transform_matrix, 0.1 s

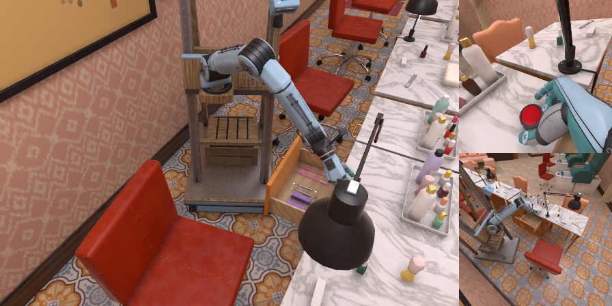R 749 496 253, 8 74 -67, 99 -11 0, 46, tips 15 4 125, 15 86 126, 6 44 74, -10 40 66, -21 39 59. Camera 1592 71 1201, -72 -4 -69, -4 100 -1
matrix: 0.073 0.994 0.085 0.749 0.664 -0.112 0.739 0.496 0.744 0.002 -0.668 0.253; gripper: 0.046; thumb: 0.015 0.004 0.125; index: 0.015 0.086 0.126; middle: 0.006 0.044 0.074; ring: -0.010 0.040 0.066; little: -0.021 0.039 0.059

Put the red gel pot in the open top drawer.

matrix: 0.072 0.994 0.086 0.749 0.664 -0.112 0.740 0.500 0.745 0.004 -0.667 0.239; gripper: 0.045; index: 0.015 0.087 0.126; middle: 0.006 0.044 0.075; little: -0.021 0.039 0.060
